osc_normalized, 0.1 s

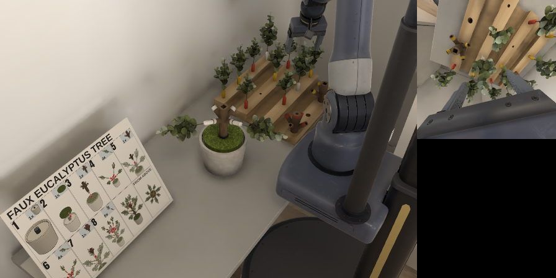R 362 -329 230, 13 -13 -98, 71 70 0, 89. Base. Camera -218 965 1173, 43 -56 -71, -80 -60 -1

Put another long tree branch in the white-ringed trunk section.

[0.015, -0.010, -0.085, -0.004, -0.002, 0.007, -0.62, 0.000, 0.000, 0.000]
